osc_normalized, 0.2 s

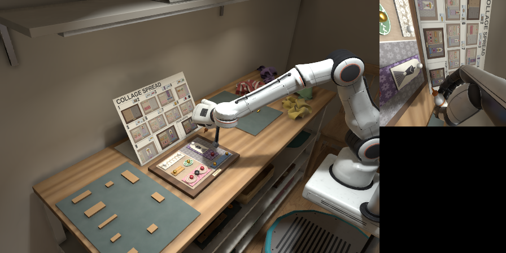R 652 230 95, 19 -72 -66, 97 22 4, 27, tips 22 42 177, 33 90 178, 9 89 178, -14 60 82, -31 58 74. Base. Camera 9 1129 790, 54 -64 -54, -75 -66 3

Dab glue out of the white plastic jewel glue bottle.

[0.078, -0.153, -0.003, 0.224, 0.031, -0.011, 0.82, 0.000, 0.000, 0.000, 0.000, 0.000, 0.000, 0.000, 0.000, 0.000, 0.000, 0.000, 0.000, -0.001, 0.001, -0.007, 0.000, 0.000, 0.000]
